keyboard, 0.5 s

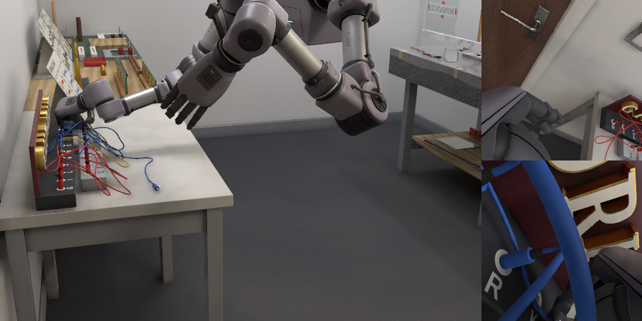R -581 588 1977, -18 80 57, -98 -21 -1, 2, tips 14 32 124, 21 54 126, 5 44 63, -12 42 56, -27 39 52. L -102 280 1202, -21 46 86, 70 -55 46, 96, tips 15 12 123, 26 -105 124, 5 -106 125, -16 -106 122, -40 -102 103. Base. Camera 648, 0 34 94, 100 0 0

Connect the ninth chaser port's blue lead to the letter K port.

R> d6 r18 w2 x2 thumb -1 -6 2 index 1 5 2 middle 0 0 3 ring 0 0 2
